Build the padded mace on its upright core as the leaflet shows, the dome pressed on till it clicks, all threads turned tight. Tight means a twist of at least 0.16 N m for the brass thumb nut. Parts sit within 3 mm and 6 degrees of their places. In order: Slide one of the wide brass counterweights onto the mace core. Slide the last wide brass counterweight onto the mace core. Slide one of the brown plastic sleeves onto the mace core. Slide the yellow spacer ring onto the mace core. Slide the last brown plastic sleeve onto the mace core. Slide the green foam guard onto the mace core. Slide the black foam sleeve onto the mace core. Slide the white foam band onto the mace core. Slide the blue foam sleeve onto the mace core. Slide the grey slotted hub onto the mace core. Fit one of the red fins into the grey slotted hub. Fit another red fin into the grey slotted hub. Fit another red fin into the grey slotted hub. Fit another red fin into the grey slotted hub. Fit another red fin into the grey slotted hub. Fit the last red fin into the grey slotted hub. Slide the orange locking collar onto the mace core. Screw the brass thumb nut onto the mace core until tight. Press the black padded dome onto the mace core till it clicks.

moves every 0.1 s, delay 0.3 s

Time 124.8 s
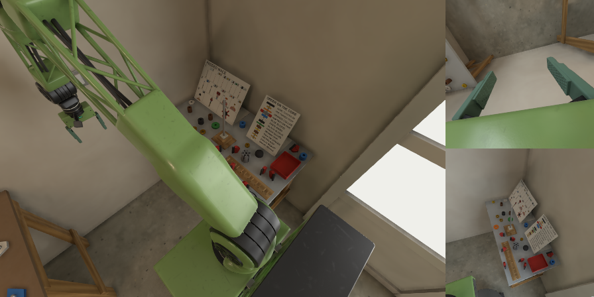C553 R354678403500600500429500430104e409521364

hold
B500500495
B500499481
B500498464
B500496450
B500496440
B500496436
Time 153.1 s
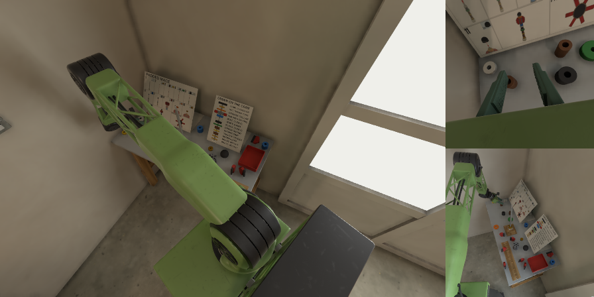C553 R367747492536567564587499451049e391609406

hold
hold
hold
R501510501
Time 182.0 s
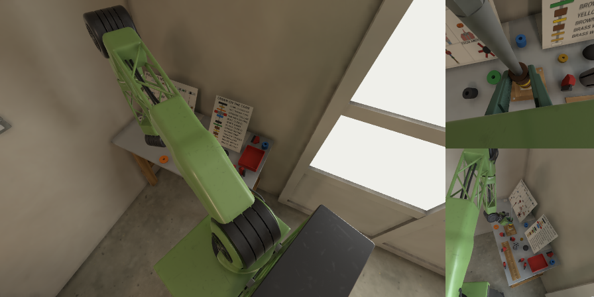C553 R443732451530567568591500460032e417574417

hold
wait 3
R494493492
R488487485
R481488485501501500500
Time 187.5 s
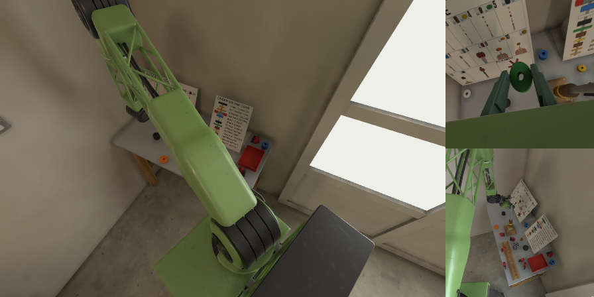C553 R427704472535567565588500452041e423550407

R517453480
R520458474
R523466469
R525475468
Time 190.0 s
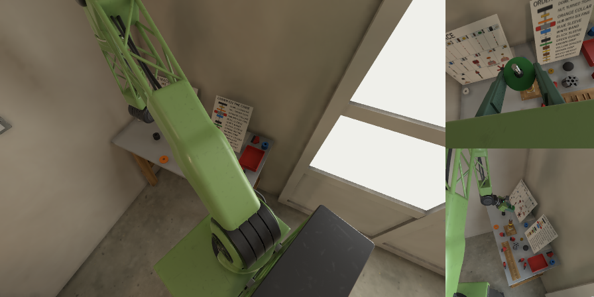C553 R443691451536566566588500452052e428534399

R500521499
R500529500
R500536500
R500536500
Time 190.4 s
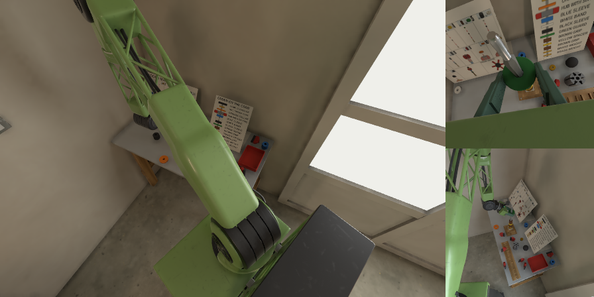C553 R443702451536567565588500452054e425543404

R500532500
R500524500
R500516500
R500508500
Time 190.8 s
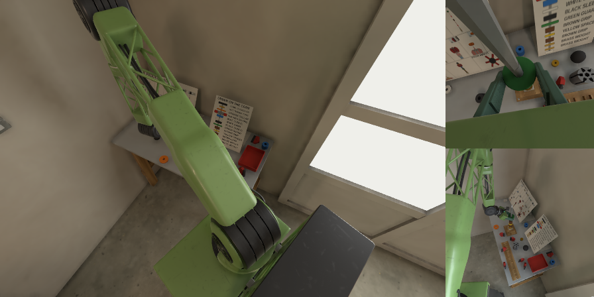C553 R444718451536567565588500452055e419560411

hold
hold
hold
R500500500500500500515
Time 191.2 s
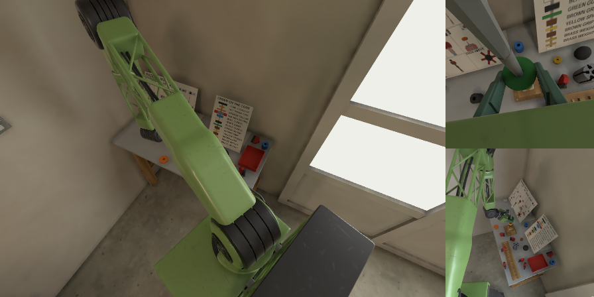C553 R444723451536567565588500452055e418565413

hold
hold
hold
hold
hold
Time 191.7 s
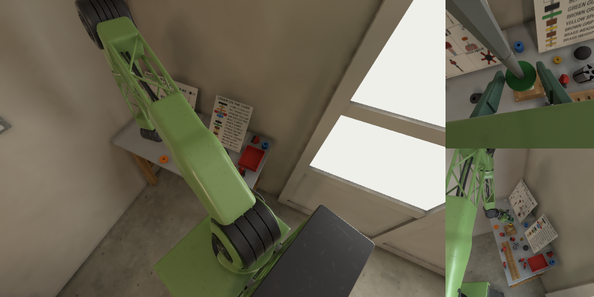C553 R444723451536567565588500452069e418565413

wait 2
R493492493
R485486487
R478487487
R472494494
R464503504
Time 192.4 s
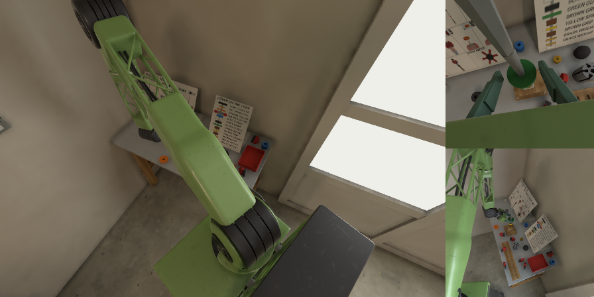C553 R440720448536567565588500452070e416562409

R458512512500500500496
R458520520
R460525524500500500493
R462528526
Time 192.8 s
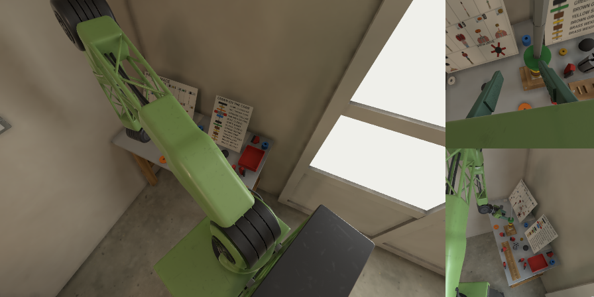C553 R428719448536567565588500452070e410561404

R464530527500500501496
R466530528
R468531529
R471532528
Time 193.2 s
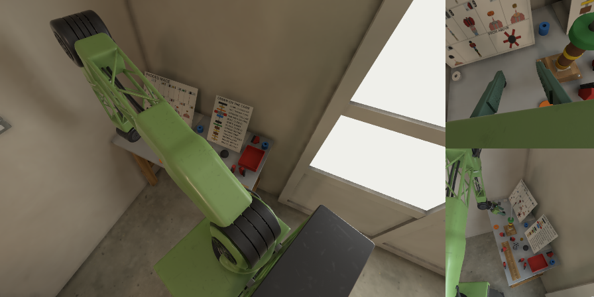C553 R410731459536567565587499451059e402573403

R475530525
R482524518
R490517510
R496509505
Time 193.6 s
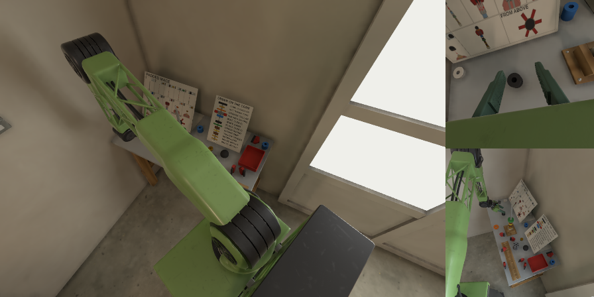C553 R397745471536567564587500451058e397589406

hold
hold
hold
R500510500
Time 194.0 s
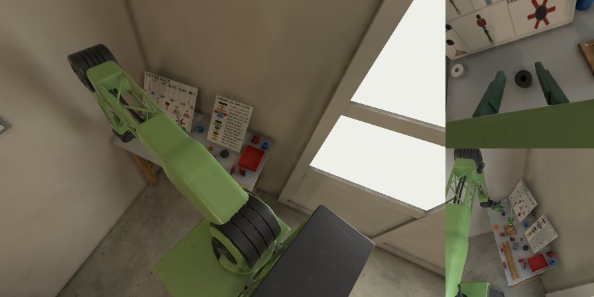C553 R392751475536567565587500451058e396599408

R500519500
R500526499
R500527500500500500489
R500523500
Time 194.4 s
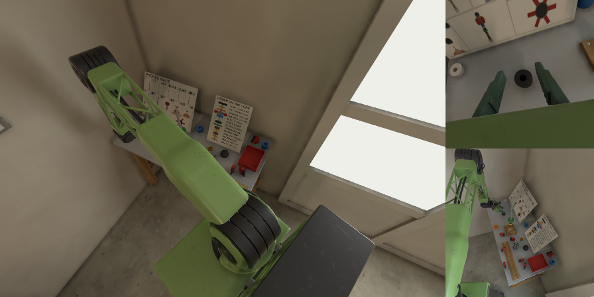C553 R392754475536567565587500451058e395600408

R500516500
R501507499
hold
R500500500
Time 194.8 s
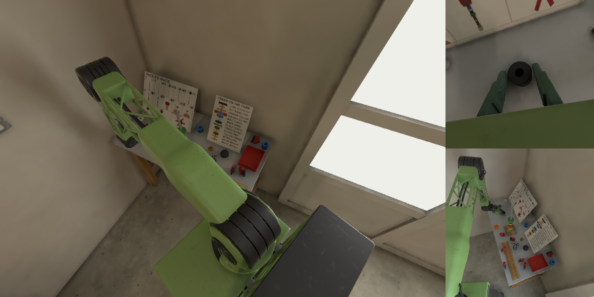C553 R392765475536567565587500451047e394612409

R500500500500500500479
hold
hold
hold
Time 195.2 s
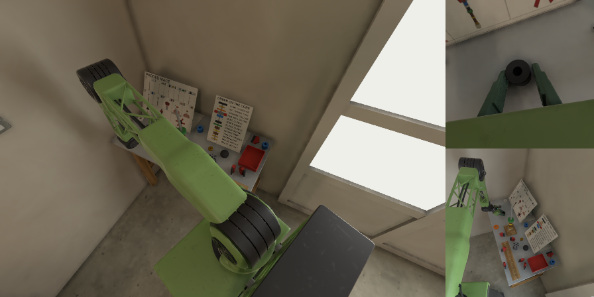C553 R393765475536567565587500451046e394612409

hold
hold
hold
hold
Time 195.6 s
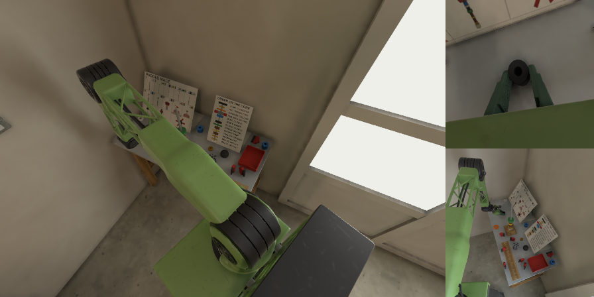C553 R393765475536567565587500451031e394612409

R501486500
R504471499
R510459496
R514454494
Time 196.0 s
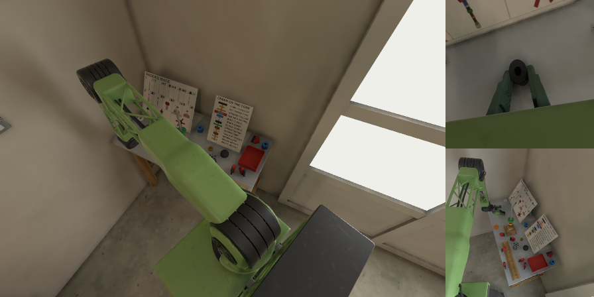C553 R393765475536567565587500451029e394612409

R517452493
R519451492
R520452491
R521452491
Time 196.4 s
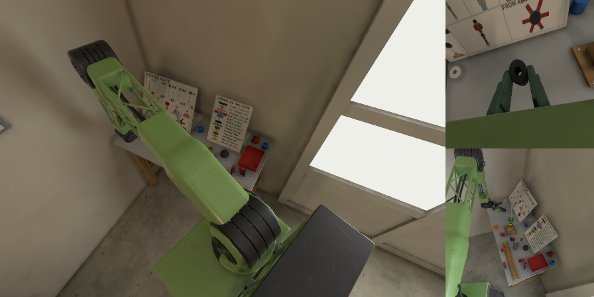C553 R398743472535567565588500452029e399590408

R521452491
R520452491
R520452491
R520452491
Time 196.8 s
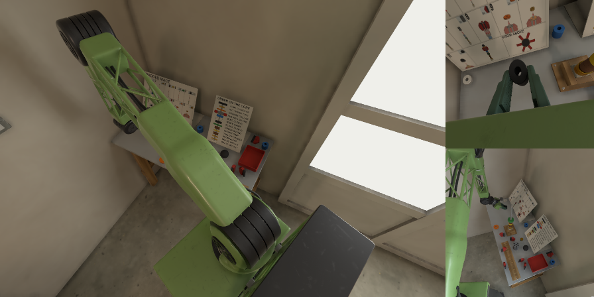C553 R407722468535567565588500452029e406568404

R520453490
R521453489
R523454488
R526456488
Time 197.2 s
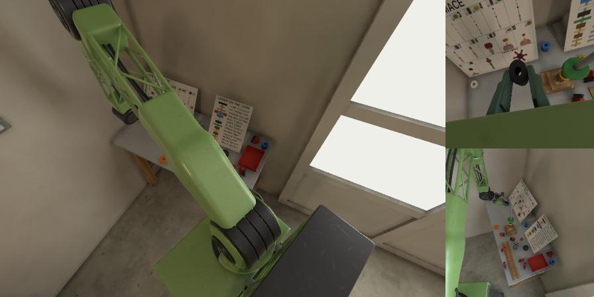C553 R416701464535567565588500452029e415547399

R529459486
R531462484
R533468483
R533475484
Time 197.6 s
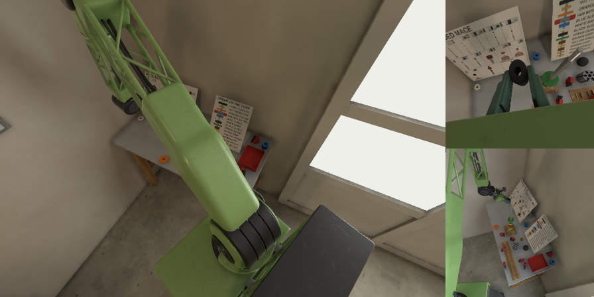C553 R428681458535567565588500452029e427528392

R527486488
R518496492
R508500496
hold
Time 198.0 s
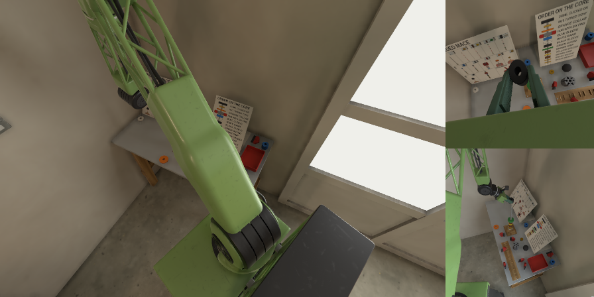C553 R440670452535567565588500452029e435517387

hold
hold
hold
hold
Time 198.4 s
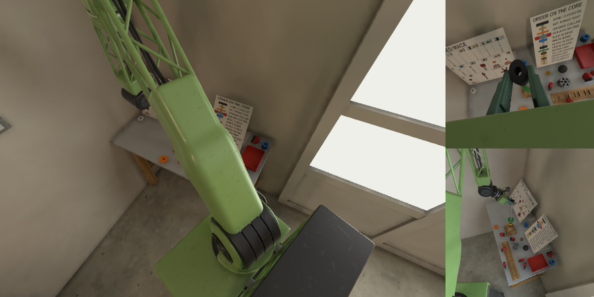C553 R443670450536567565587500451029e438515387

R500508500
R501516500
R500520500
R500520499
R499520499
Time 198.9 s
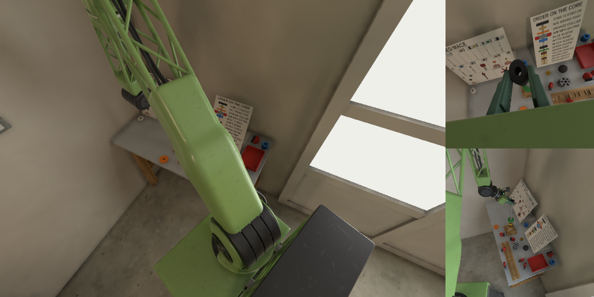C553 R443672450536567565587500451029e436518389

R499521500
R500522500
R500526499
R500532501
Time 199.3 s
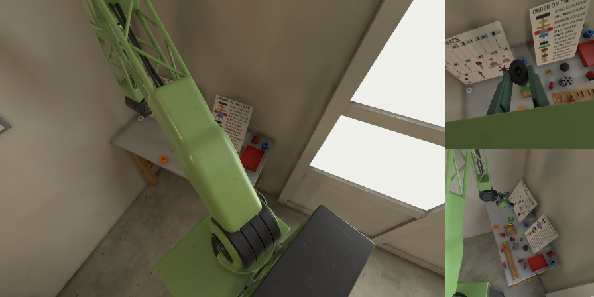C553 R443680450536567565587500451029e433524393

R501534502
R502534501
R501532502
R501524501
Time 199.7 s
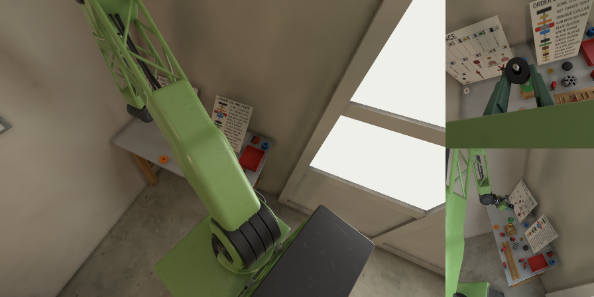C553 R443687450536565566587500451036e429531397

R500520499
R499526500
R500530500
R500530500
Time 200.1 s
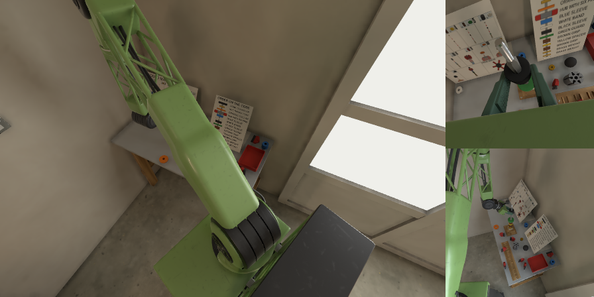C553 R443699450536567565587500451038e425541403

R500529500
R500523500
R500514500
R500507499
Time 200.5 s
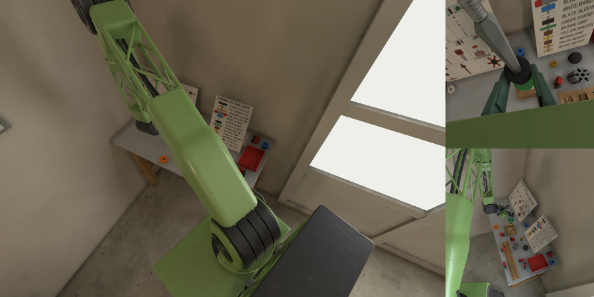C553 R443712450536567565587500451039e421554408

hold
hold
hold
R500500500500500500514
